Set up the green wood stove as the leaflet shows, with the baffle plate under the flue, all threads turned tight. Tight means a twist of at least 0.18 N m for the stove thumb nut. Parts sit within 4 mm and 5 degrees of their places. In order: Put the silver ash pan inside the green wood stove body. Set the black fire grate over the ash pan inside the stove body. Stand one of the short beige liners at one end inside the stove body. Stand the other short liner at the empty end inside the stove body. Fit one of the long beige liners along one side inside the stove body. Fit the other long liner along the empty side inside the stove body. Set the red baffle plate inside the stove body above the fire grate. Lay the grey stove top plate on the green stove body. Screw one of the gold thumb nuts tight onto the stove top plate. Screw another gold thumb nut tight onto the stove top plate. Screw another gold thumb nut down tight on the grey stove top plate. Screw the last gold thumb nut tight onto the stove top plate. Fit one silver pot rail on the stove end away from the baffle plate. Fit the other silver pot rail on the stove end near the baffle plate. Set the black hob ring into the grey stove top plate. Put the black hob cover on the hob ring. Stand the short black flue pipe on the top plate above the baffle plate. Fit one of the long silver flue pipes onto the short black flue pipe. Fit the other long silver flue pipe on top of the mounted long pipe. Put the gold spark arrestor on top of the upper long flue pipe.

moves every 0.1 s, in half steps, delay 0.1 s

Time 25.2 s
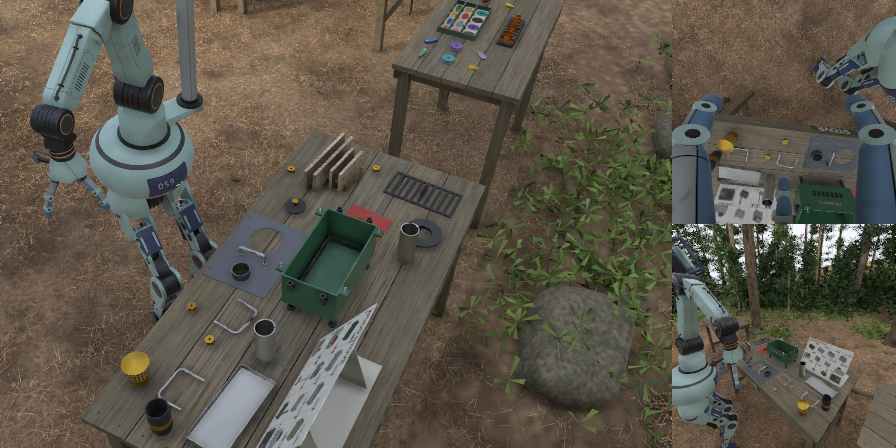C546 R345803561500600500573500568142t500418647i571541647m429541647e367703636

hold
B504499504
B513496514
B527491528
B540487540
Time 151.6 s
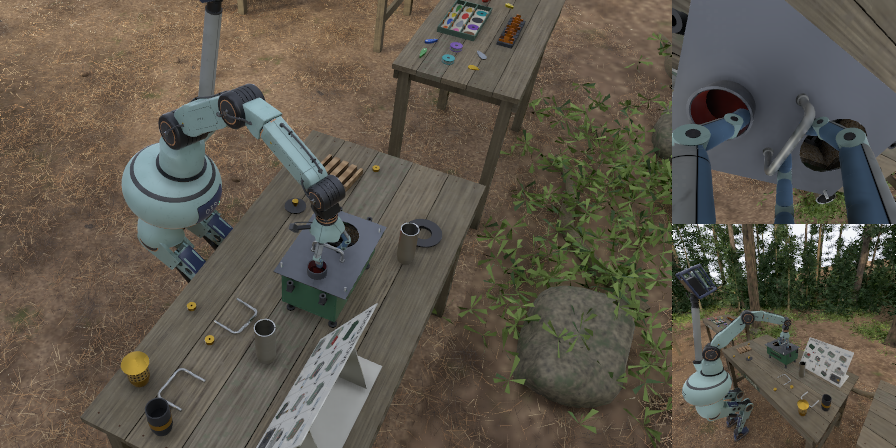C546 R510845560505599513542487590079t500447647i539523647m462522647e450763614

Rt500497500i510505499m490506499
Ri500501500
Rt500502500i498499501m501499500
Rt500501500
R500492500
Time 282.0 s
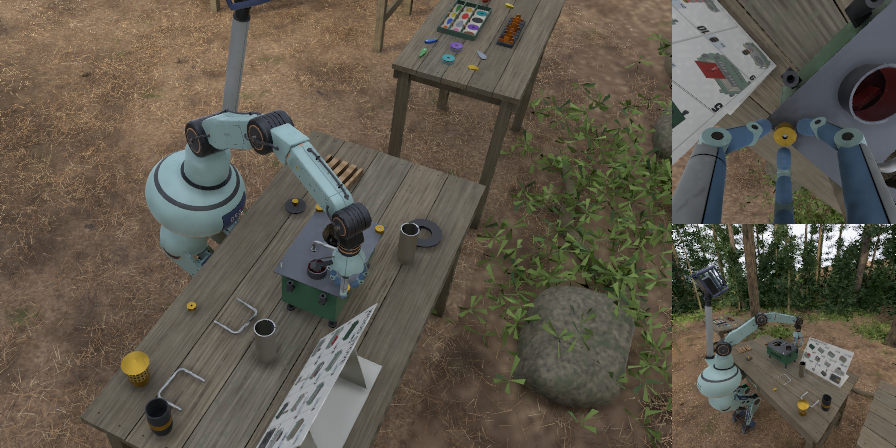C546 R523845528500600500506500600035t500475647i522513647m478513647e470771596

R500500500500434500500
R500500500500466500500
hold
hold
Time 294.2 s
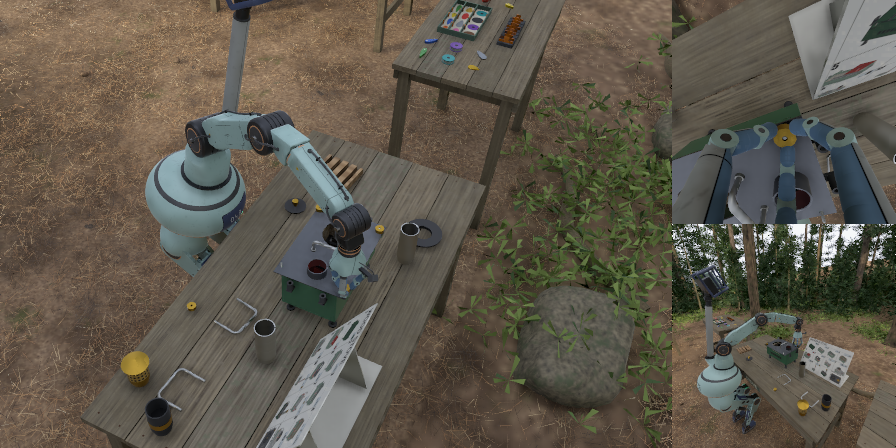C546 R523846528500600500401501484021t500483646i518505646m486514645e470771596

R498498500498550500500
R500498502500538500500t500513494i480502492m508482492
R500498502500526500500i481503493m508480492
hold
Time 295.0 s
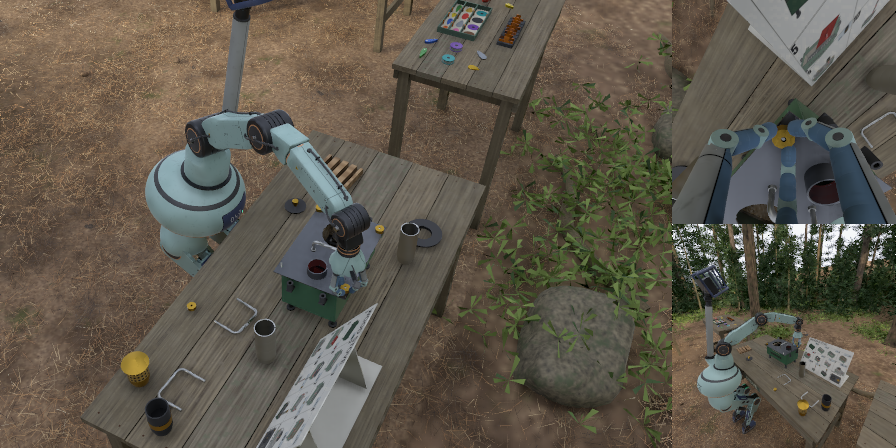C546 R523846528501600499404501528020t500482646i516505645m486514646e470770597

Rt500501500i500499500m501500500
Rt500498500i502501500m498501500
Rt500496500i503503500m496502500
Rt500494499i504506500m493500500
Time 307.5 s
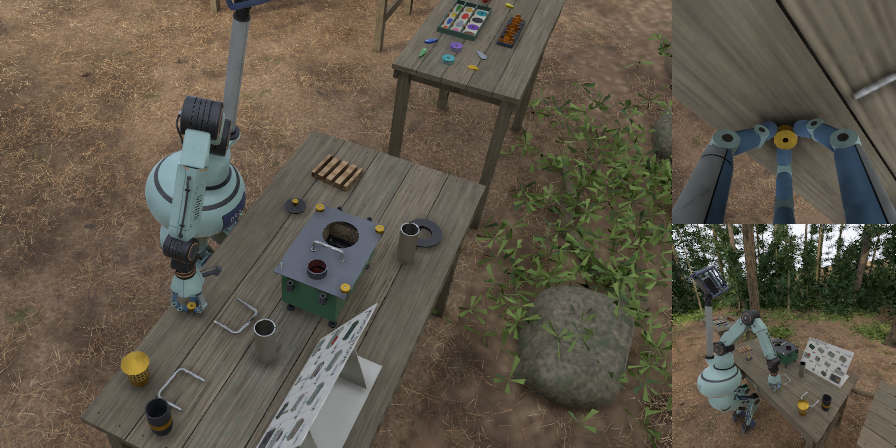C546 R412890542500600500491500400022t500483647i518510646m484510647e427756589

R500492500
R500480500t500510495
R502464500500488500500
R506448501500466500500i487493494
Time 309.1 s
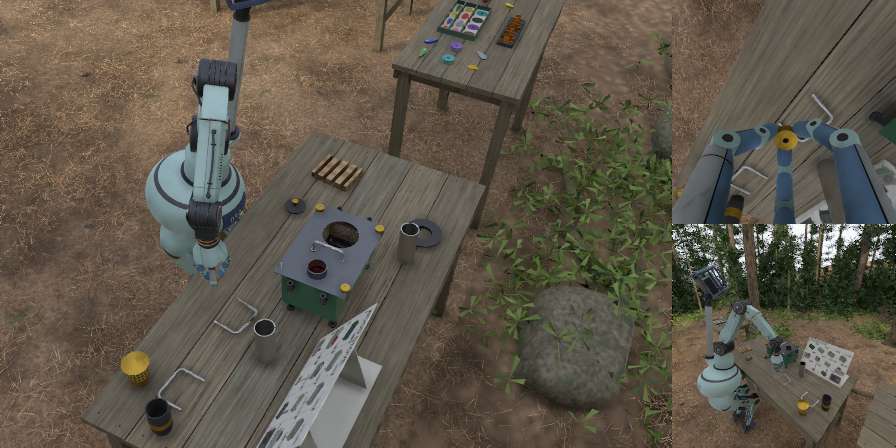C546 R433858544499600500598501480021t500483646i517510646m484510646e436740612

R546470504502432500500
R546470504500432498500
R548472504500430498500
R546472504500432500500t500511495i489493495m513493494
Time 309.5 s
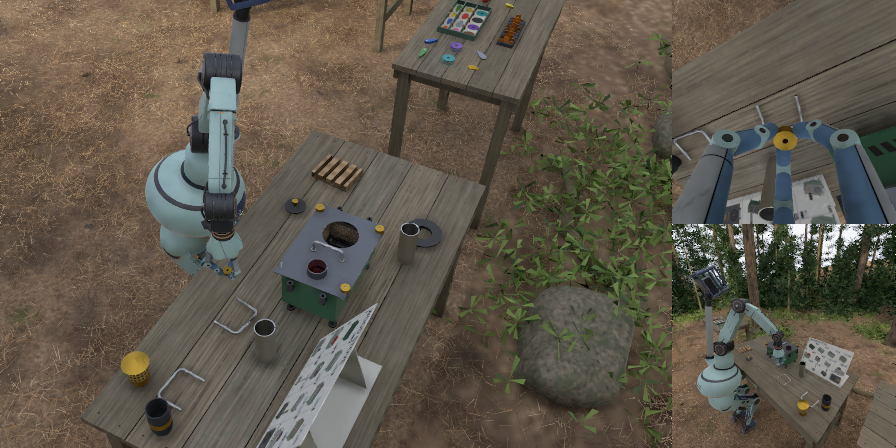C546 R442852545500600500597500526021t500483646i517510645m483509646e438739616

R548470504500432500500
R548470504502430500500
R548472504502432500500
R546472504500432500500
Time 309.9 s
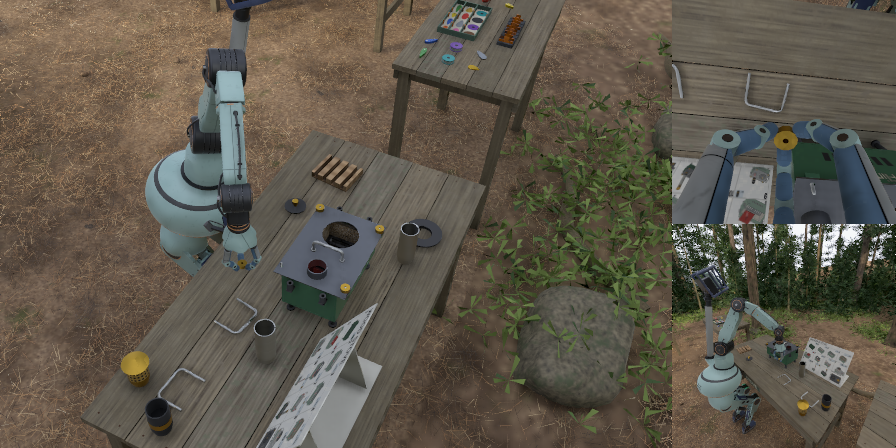C546 R452846546499600500571501571021t500484646i517510646m484510646e440738619

R546470504500432498500
R548472506500432498500
R550474505500432500500
R550474505500432500500
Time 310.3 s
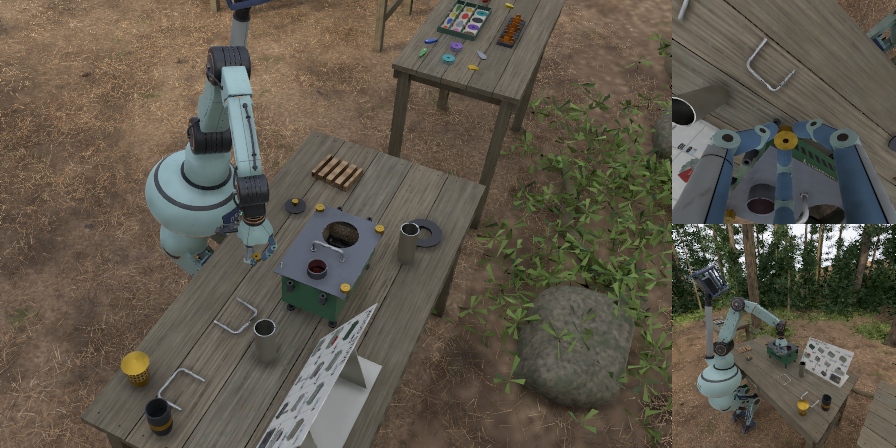C546 R464839548500600500520500598021t500484646i517510646m484510646e442737622

R552480505502442500500
R558488506502460500500
R548502504500478498500
R528512503500490498500
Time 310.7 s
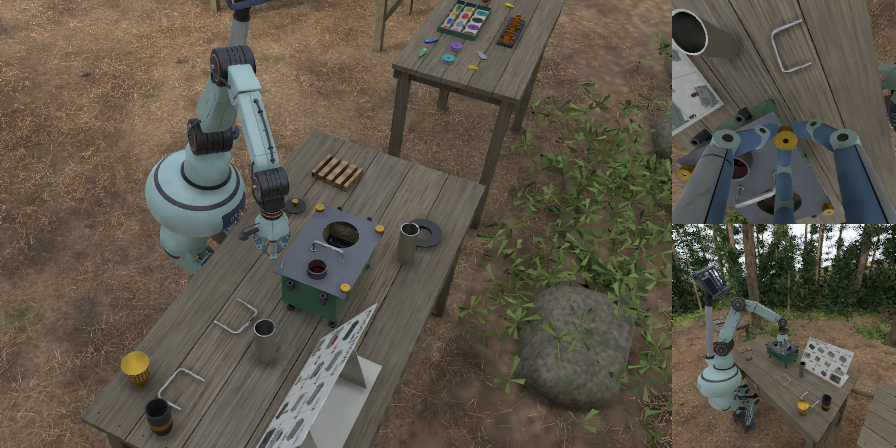C546 R474835549499600500485500599021t500484646i517510646m484510646e445738622

R510514502
hold
hold
R500500500
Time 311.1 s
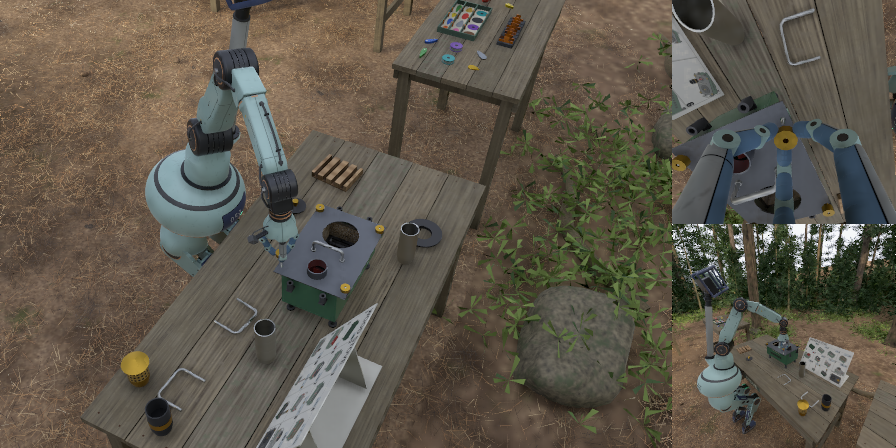C546 R478837549499600500481499598021t500484646i517510646m484510646e446739621

hold
R500504500
R502512498498500500500
R502520498498500502500
R502522498498500502500
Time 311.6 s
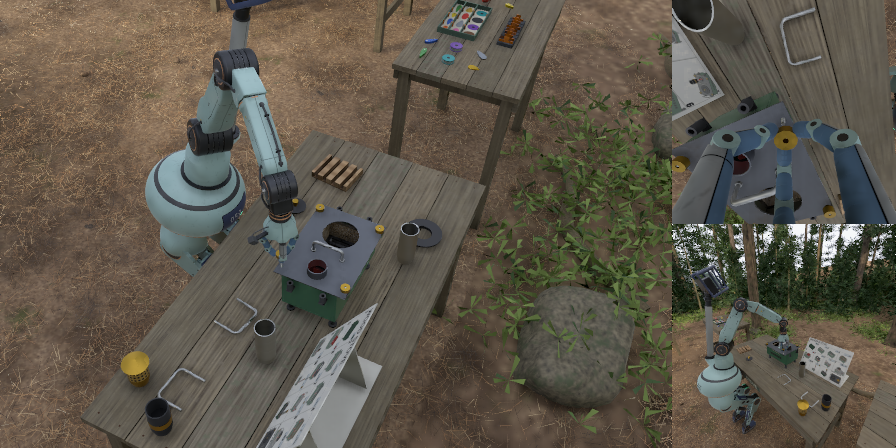C546 R478838549500600500481500598021t500484646i517510646m484510646e446739621

R502522498
R500518498
R500514500
R500508500
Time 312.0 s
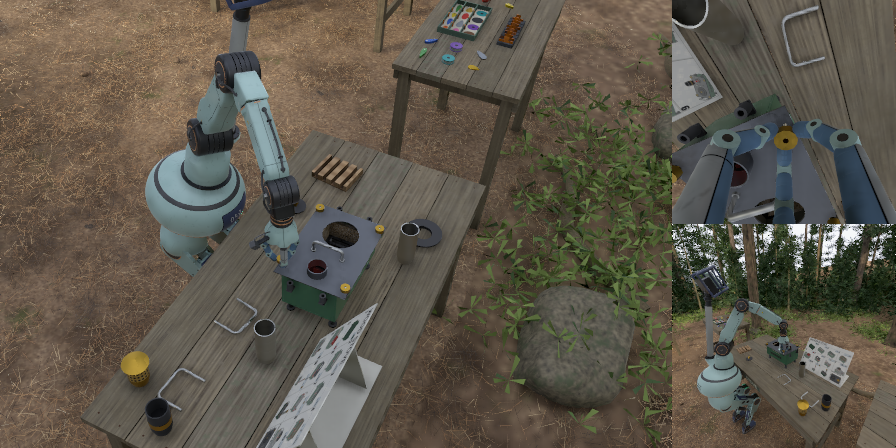C546 R478844548499600499481501598021t500484646i517510646m484510646e448740619

R500504500
hold
hold
hold
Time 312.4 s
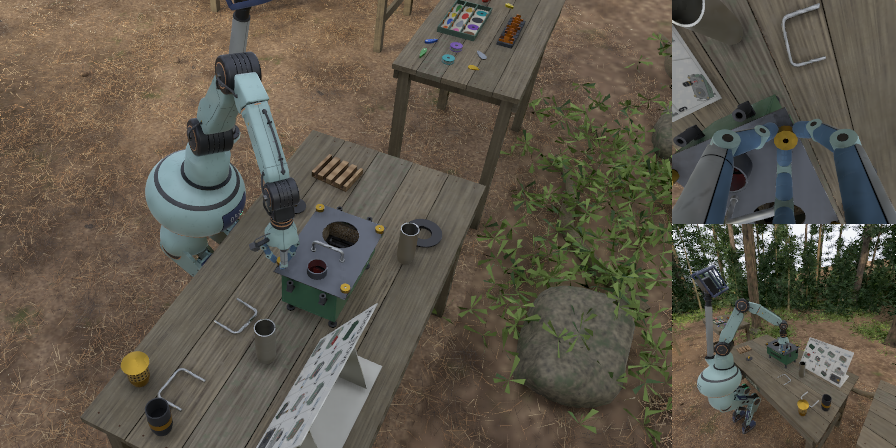C546 R478844548499600499481501598021t500484646i517510646m484510646e448740619

R500506500
R500512500500504500500
R498510500500524500500
R498504500500548500500t500509496m512493494
R498500502500576502500
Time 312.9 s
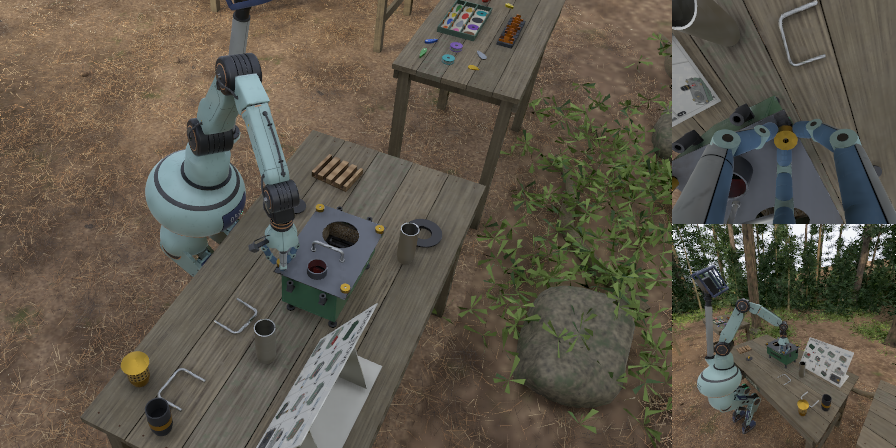C546 R478846548499600499493501600021t500484646i518510646m484510646e448741618

R498500502500600502500
R498500502500608500500
R498500502500614500500
R497500504500614500500
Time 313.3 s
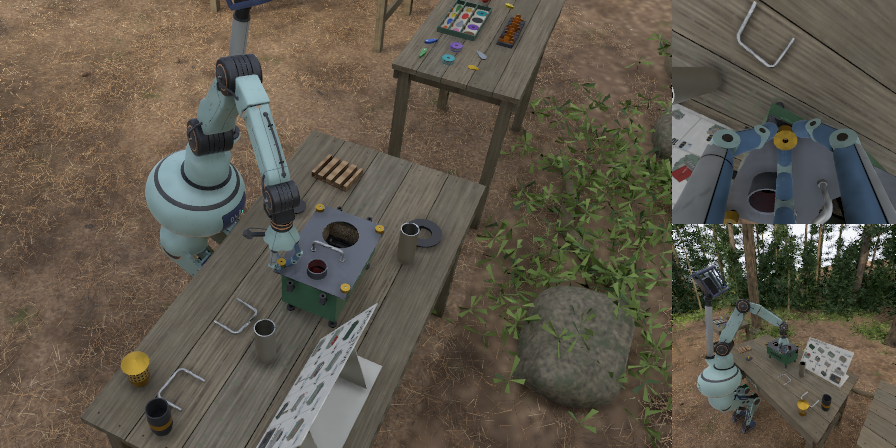C546 R478846548498600500553501585021t500483646i517509646m484510646e448741618

R497500504500610500500i489495495m511492494
R499500504500610500500
R499500504500614500500
R499500504500614500500
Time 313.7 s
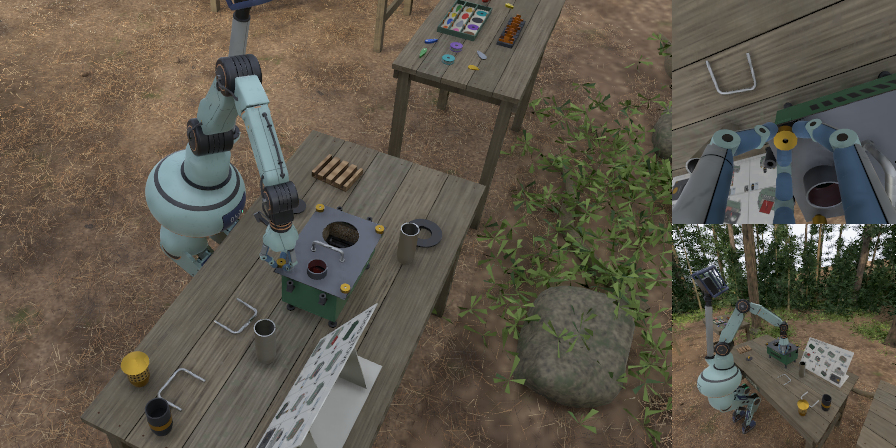C546 R478846549499600501598501518021t500483646i517510646m483510646e448741617

R501500504500612500500
R501500504500612500500
R501500504500610500500
R501500504500612500500
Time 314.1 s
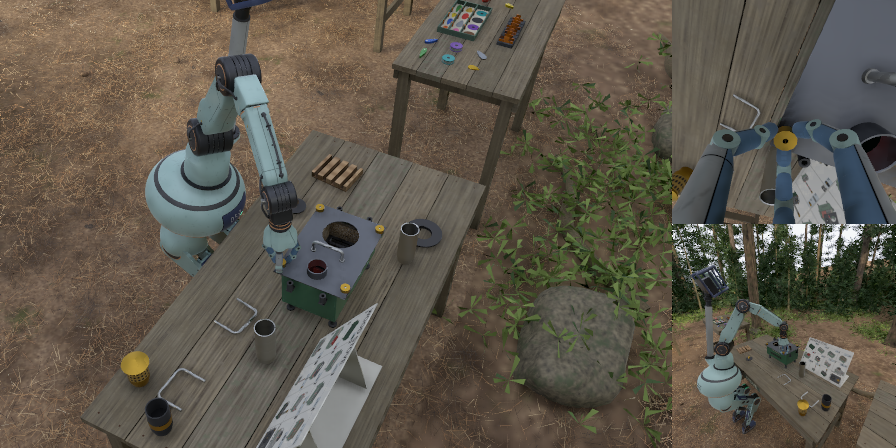C546 R478846549500600502579501438021t500483646i517510646m483510646e448741618

R504500503500612498500
R504500503500612498500
R504500503500610500500
R504500501500612500500
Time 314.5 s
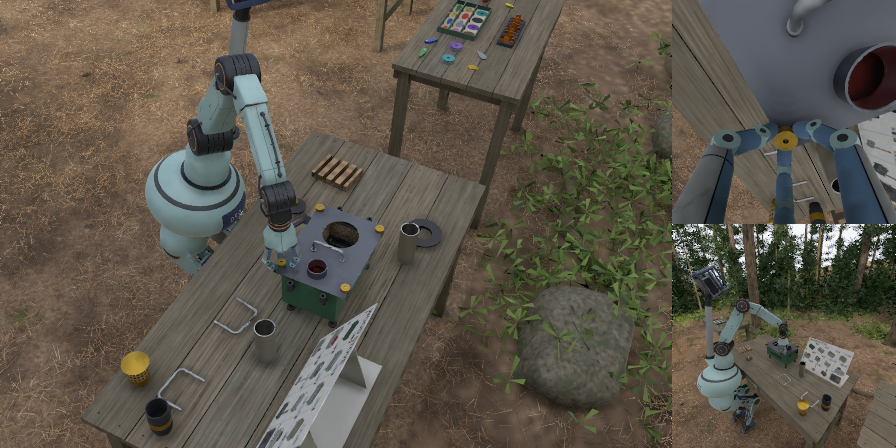C546 R478846549501600501507501400021t500484646i517510646m483510646e447741618

R504500501500612500500
R504500501500612500500
R504500501500610500500
R502500498500612500500
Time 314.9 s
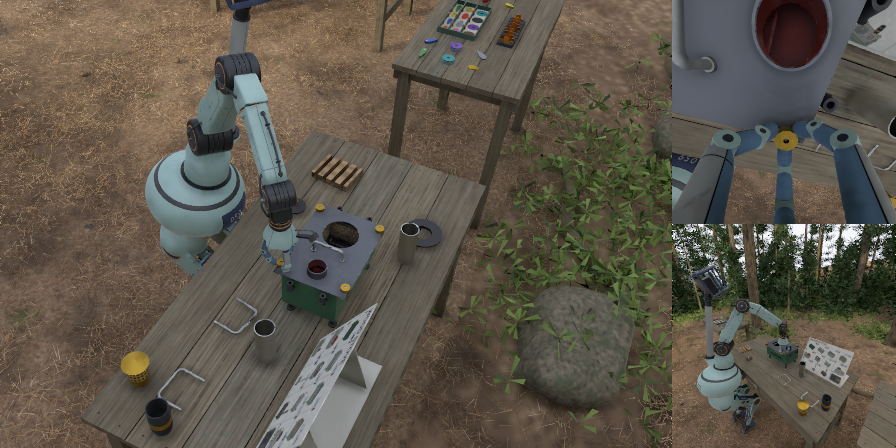C546 R479846549501600500424501435021t500484646i517510646m484510646e448740618

R502500498500614500500
R502500498498612500500
R500500498498610500500
R500498498500612500500
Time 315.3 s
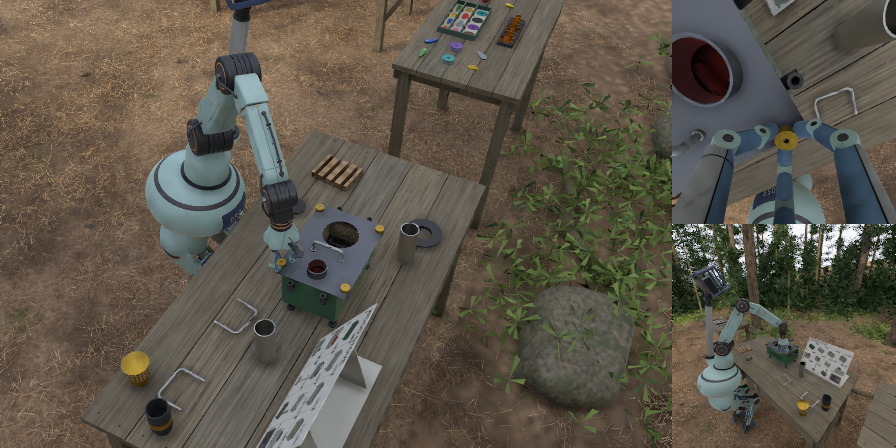C546 R479846549501600499400501503021t500484646i518510646m484510646e448740619

R500500498500610500500
R500500498500590500500
R498498500500564500500
R500498500500534500500t500507496i489495495m509492495
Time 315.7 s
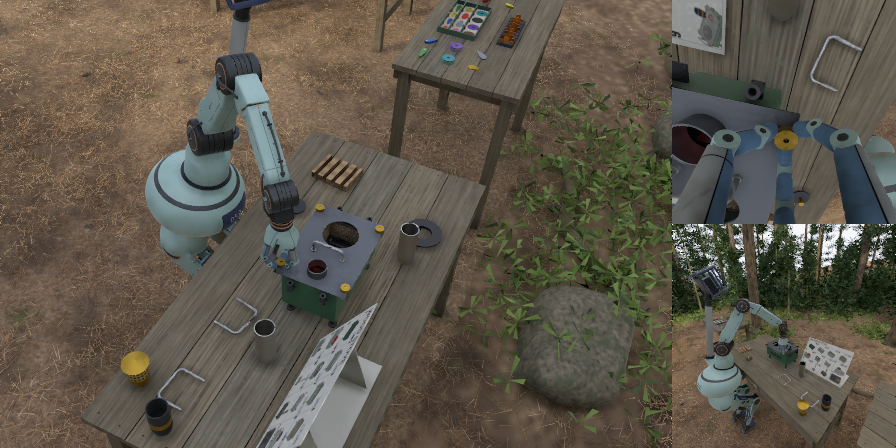C546 R479846549500600498430501571021t500484646i518510646m484510646e448741618

R500500500t500506497i492497496m507494496
R500500500500502500500t500507497i490496496m508493496
Rt500506498i492497497m507494497
hold
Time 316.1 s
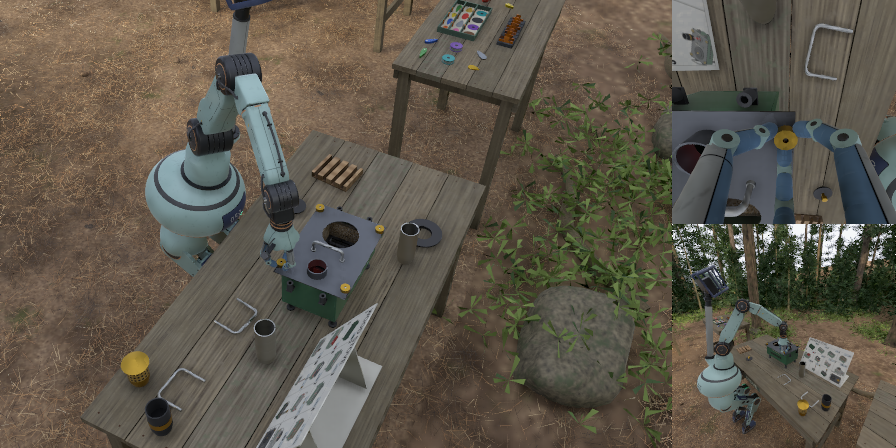C546 R479846548500600499442501581022t500483646i518510646m484510646e448741618

Rt500505498i494497497m505495497
Rt500502499i498499499m502498499
Rt500499500i501500500m499500500
Rt500497500i503502500m497502500
Rt500495500i504503500m496502500
Rt500492500i505503500m495503500
Rt500494500i502501500m497501500
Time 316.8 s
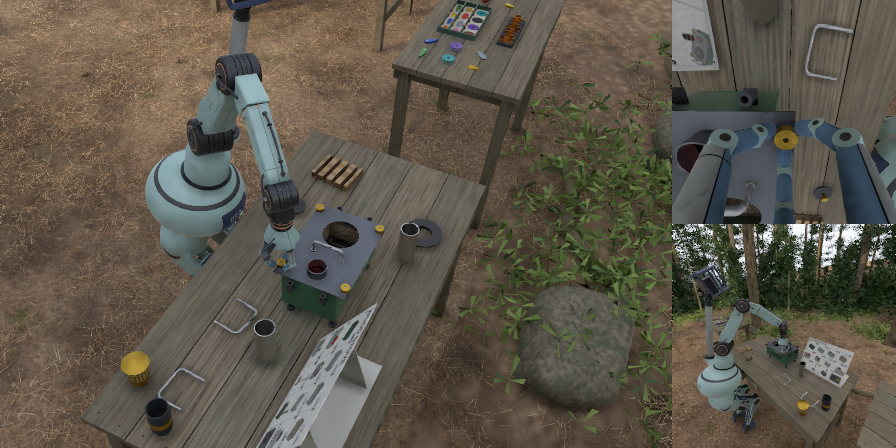C546 R479846548500600499442501581028t500480647i520512646m481511646e448741618

Rt500497500
R500498500500496500500
R500498500500476500500
R500500500500452500500
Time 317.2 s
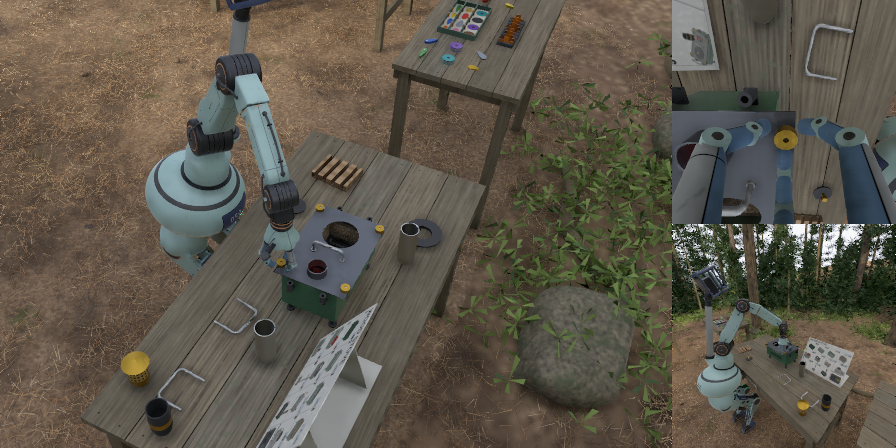C546 R479846548500600499441501581035t500475647i523513646m478513646e448741618

R502500502500424500500
R502500502500400500500
R500498502500390500500
R500498502500386500500
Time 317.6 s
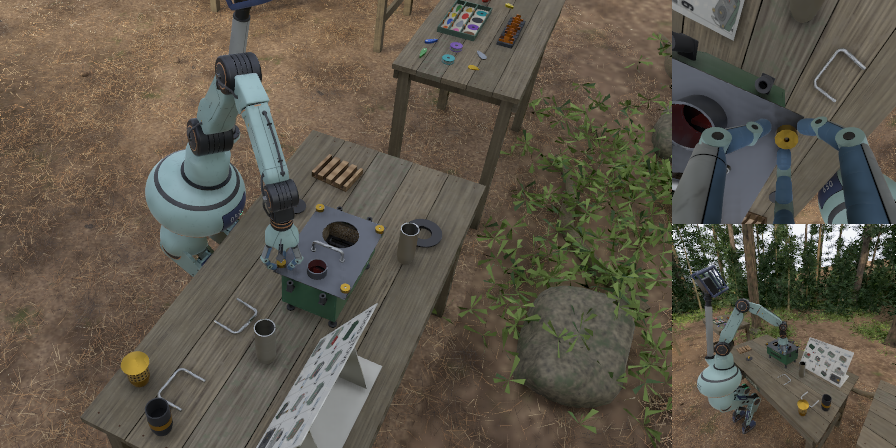C546 R479846549500600499408501540035t500475647i523513646m478512646e448740619

R500498502500388500500
R500500502500386500500
R500500502500388498500
R498500502500390498500
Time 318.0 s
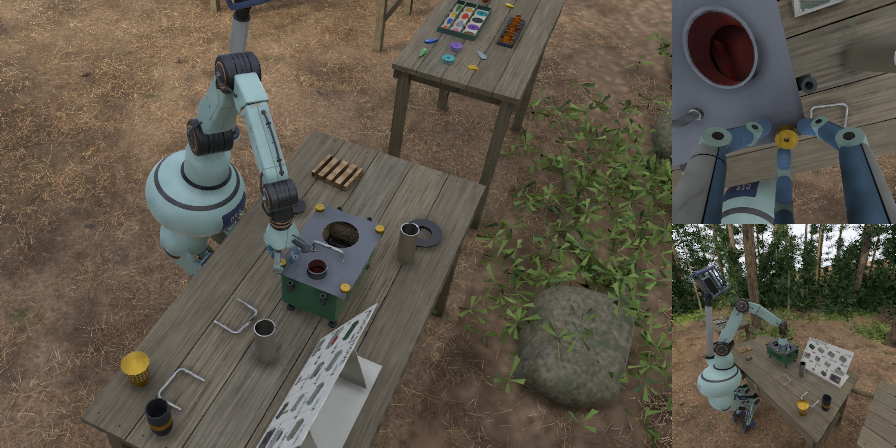C546 R479846549501600499410501457035t500475647i523513646m478512646e447740619

R498500502500388500500
R498500502500388500500
R498500500500388500500
R498500500500386500500
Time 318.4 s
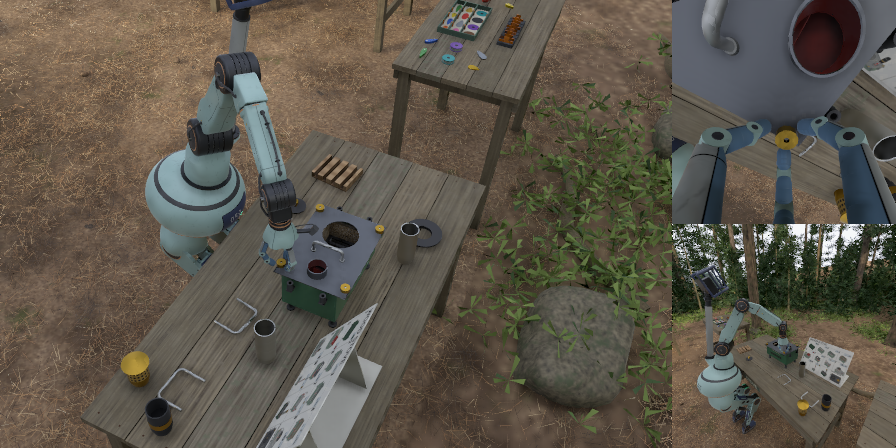C546 R479846550502600501470501405035t500475647i523513646m478512646e447740619

R498500500500388500500
R498500500500388500500
R498500500500388502500
R498500498500388502500
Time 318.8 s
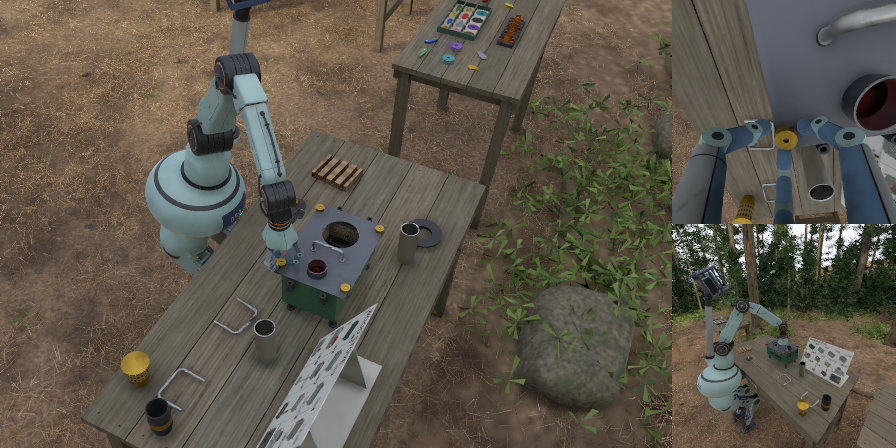C546 R478846550501600502560501420035t500475647i523513646m478512646e447741618

R500500498500386500500
R500500498502386500500
R500500498502388500500
R500500498500386500500
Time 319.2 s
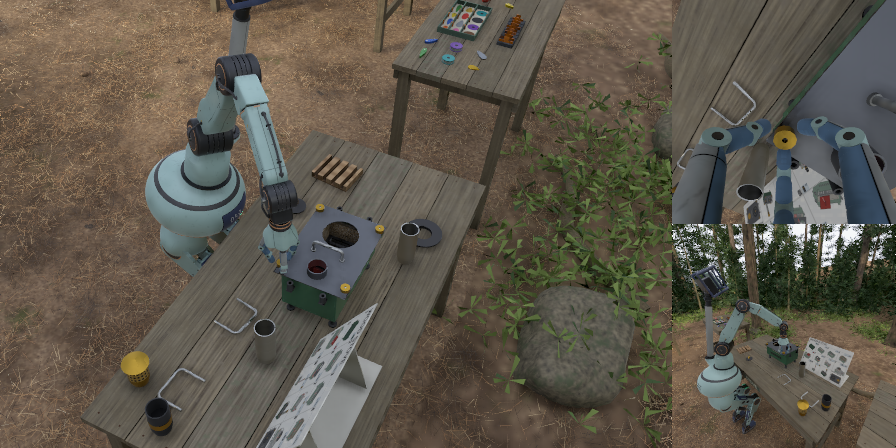C546 R478846549499600502600501491035t500475647i523513646m478512646e448741617

R500500498500386500500
R500500498500388500500
R500500498500390500500
R500500498500386500500
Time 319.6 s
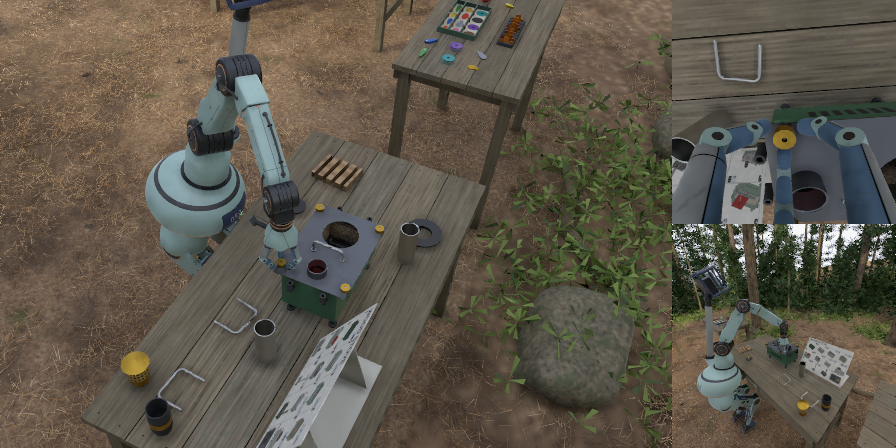C546 R478846549498600501580501560035t500475647i523513646m478512646e448741617

R502500500500386500500
R502500500500390500500
R502500500500408500500
R502500500500434500500
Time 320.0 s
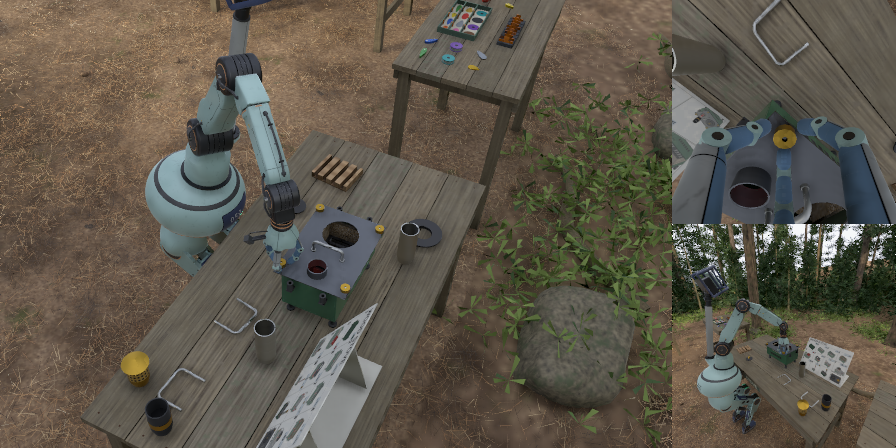C546 R478846548498600499510501599035t500475647i523513646m478512646e448741618

R500500500500466500500
R500500500500488500500
hold
hold
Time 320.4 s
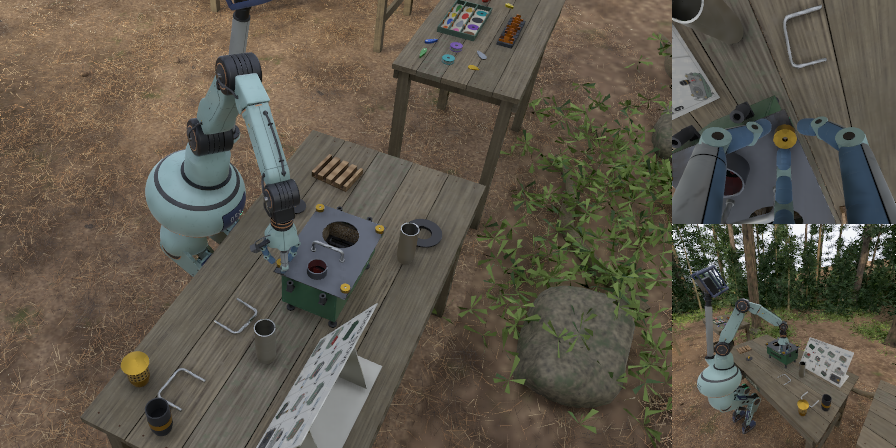C546 R478846548498600498478501598035t500475647i523513646m478512646e448741618

Rt500505500i497498501m504498500
R500498500
Rt500505500i496498500m504498500
R500500500500504500500t500505500i495497500m504498500
R500500500500524500500t500505500i495497500m504498500
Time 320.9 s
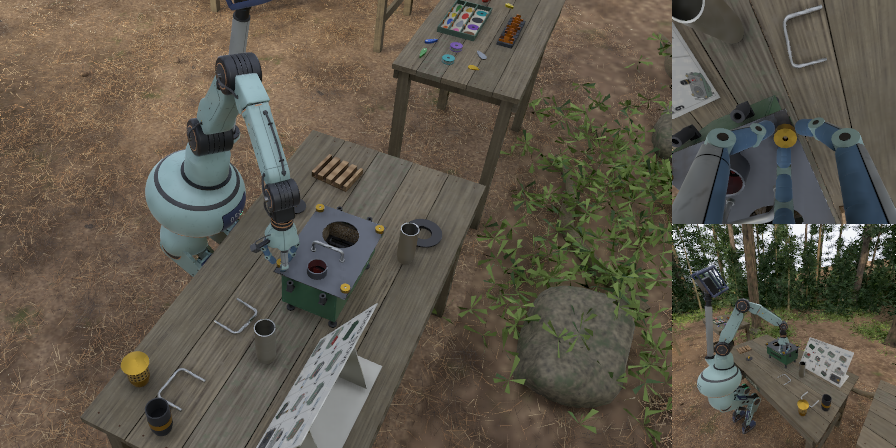C546 R478846548498600498479501598027t500479647i520511647m481511647e448741618

R500500500500548500500t500505500i498499500m504497500
R500500500500578500500t500503498i496498498m503497498
R498500500500600500500t500506496i490496495m508494495
R498500502500610500500t500510495i486494493m512492493
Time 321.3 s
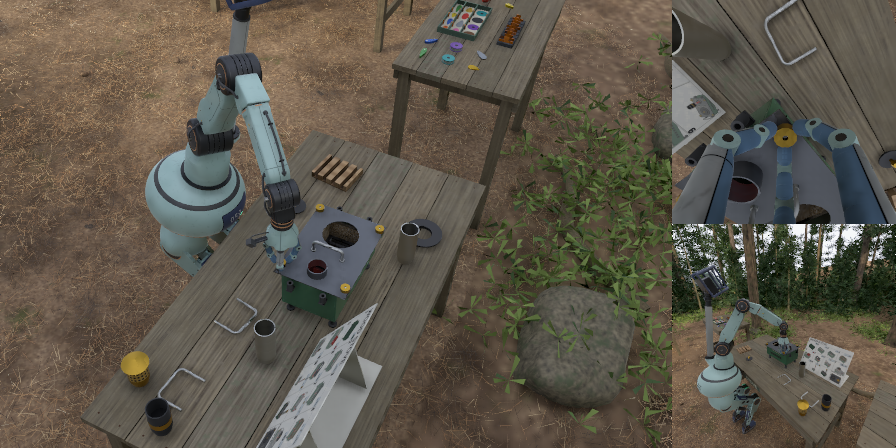C546 R478845548498600499513501599023t500482648i519509647m484510647e448741618

R500500500500610500500
R500500500500614500500
R500498500500612500500m511493494
R500498502500614500500i487495494
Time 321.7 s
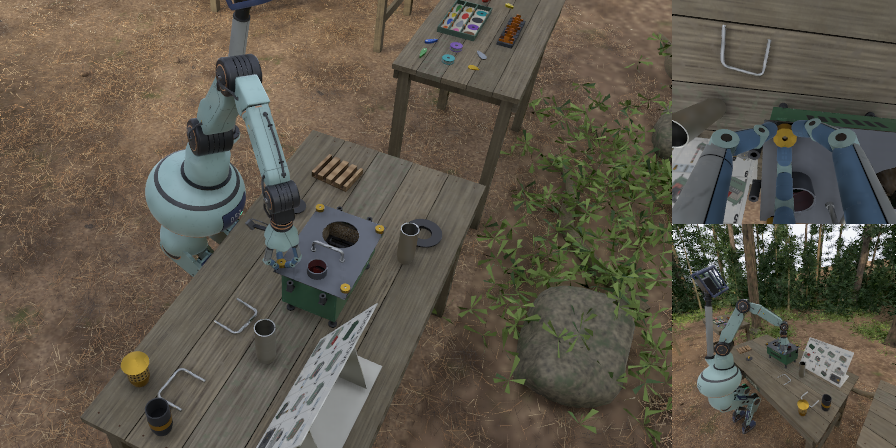C546 R478846548498600501582501558021t500482646i517509646m484510646e448741617

R500498502500614500500
R500498500500612500500
R500498500500612500500
R500498500500614500500
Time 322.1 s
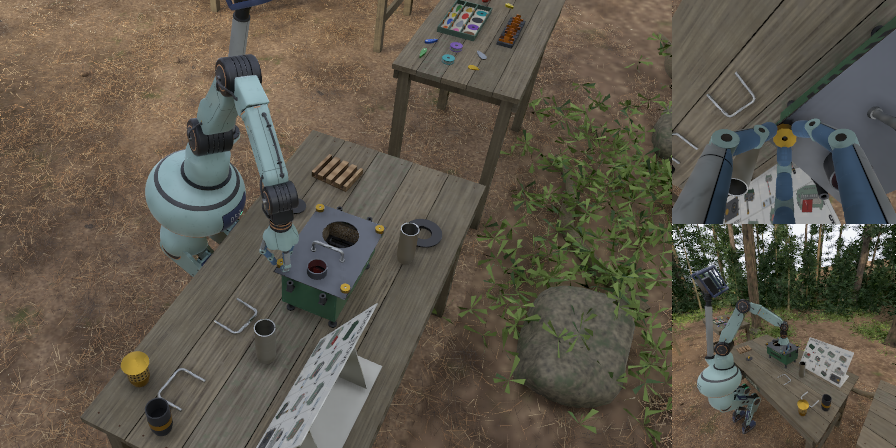C546 R478846549499600502597501478021t500482647i517509646m484510646e448741617

R502498500500610500500
R502498500500612500500
R502498500500614500500
R502498500500612500500
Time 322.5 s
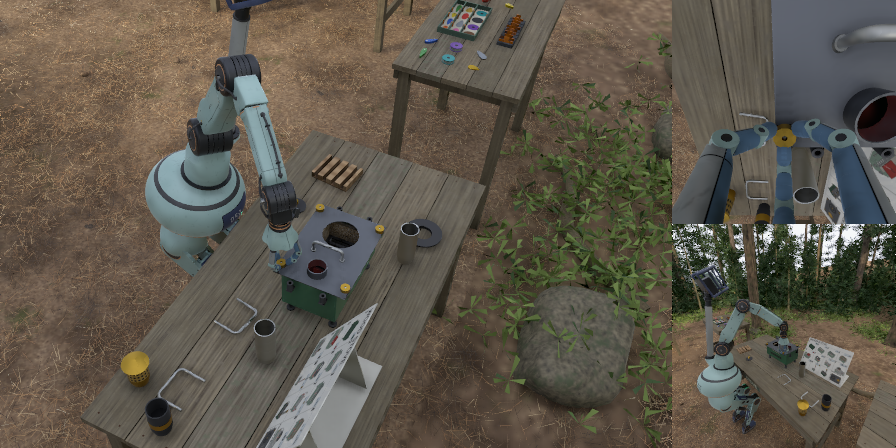C546 R478846549501600502538502408021t500482647i517509646m484509646e448741617

R500498500500610500500t500510495i488496494m511492494
R500498500500612502500
R502498500500614502500
R502498500498614500500
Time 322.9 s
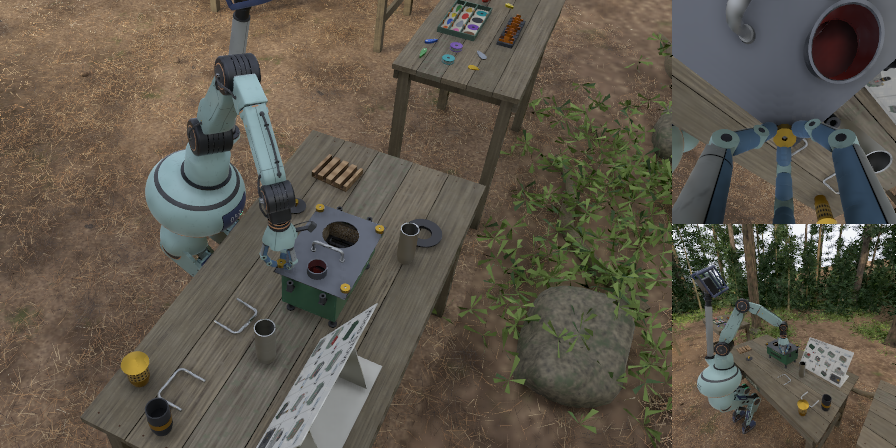C546 R478846549501600501457502410021t500483646i517509646m484509646e447741618

R500498500498612500500
R500498500500614500500
R500498498500612500500
R500498500500614500500
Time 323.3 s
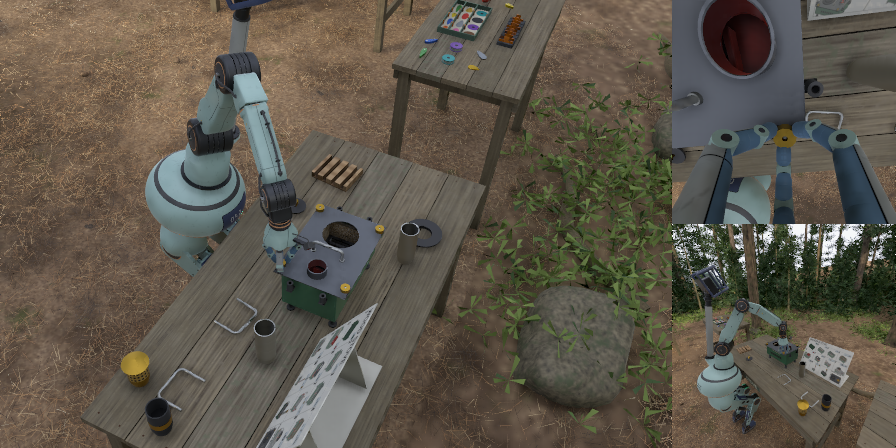C546 R478846549502600499404501471021t500483646i517510646m483509646e447740619

R500498500500614500500
R500498500500610500500
R500498500500606502500
R500498500500590502500
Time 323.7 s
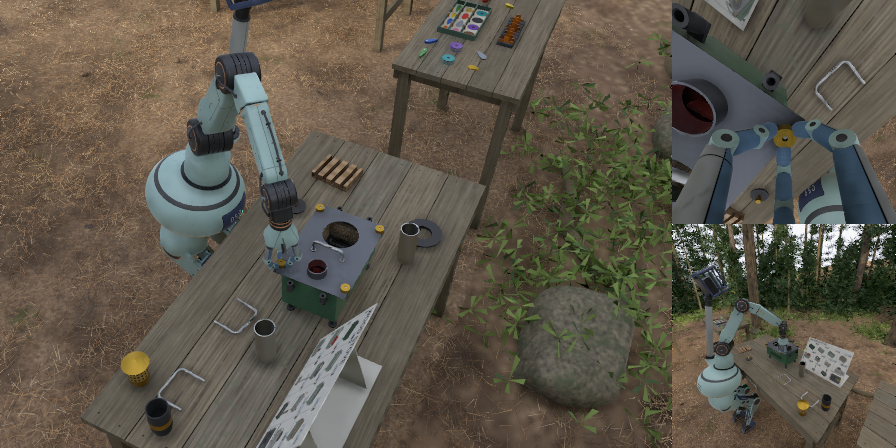C546 R479846549501600499409501542021t500483646i517510646m483509646e447740619

R500498500500564500500
R500498500500536500500
hold
Rt500507497i490495496m510494495
